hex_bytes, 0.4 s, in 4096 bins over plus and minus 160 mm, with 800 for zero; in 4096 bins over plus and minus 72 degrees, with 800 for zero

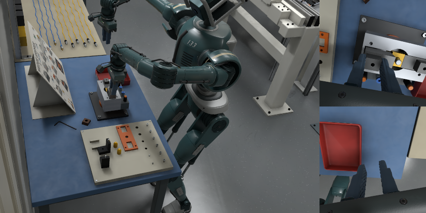R -145 991 1641, -1 100 -1, -60 0 80, 24. L -74 1037 1293, -10 99 -3, -35 0 94, 26. Base. Camera 1155, 9 65 76, 99 -13 0

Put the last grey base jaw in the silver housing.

800800800800800800C8481B7FD83D8077587FFFFF800800800
